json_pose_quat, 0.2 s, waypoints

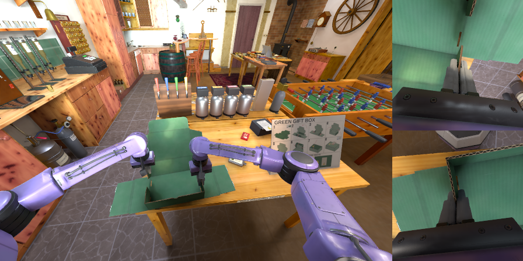R 462 -104 48, -19 0 -98, -3 100 1, 6. L 556 144 77, 10 2 -99, -2 100 2, 6. Base. Camera 134 -16 639, 77 -15 -62, -19 -98 0
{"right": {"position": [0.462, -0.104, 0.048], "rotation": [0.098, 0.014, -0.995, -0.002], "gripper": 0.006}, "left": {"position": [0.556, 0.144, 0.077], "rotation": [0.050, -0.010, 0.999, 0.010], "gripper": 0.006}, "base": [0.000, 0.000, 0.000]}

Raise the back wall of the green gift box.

{"right": {"position": [0.482, -0.104, 0.047], "rotation": [0.096, 0.013, -0.995, -0.002], "gripper": 0.000}, "left": {"position": [0.562, 0.144, 0.074], "rotation": [0.156, -0.011, 0.988, 0.010], "gripper": 0.000}}
